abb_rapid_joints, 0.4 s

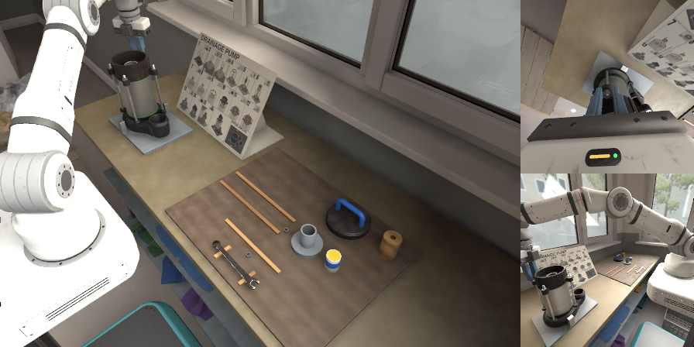R joints -48 58 44 0 77 14, 546 546 240, 0 1 -100, 56 -83 0, 18. Torso joints 563. Base. Camera 45 -650 809, 49 55 -68, 74 -67 -1
MoveAbsJ [-48.3,58.5,44.5,0.2,76.7,14.5], vmax, fine, tool0;
g_MoveTo 17.7;
Set_torso [562.6];
Set_base [0.0,0.0,0.0];

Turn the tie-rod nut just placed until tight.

MoveAbsJ [-48.5,58.4,44.8,0.5,76.4,-24.2], vmax, fine, tool0;
g_MoveTo 8.7;
Set_base [-0.1,0.0,0.0];
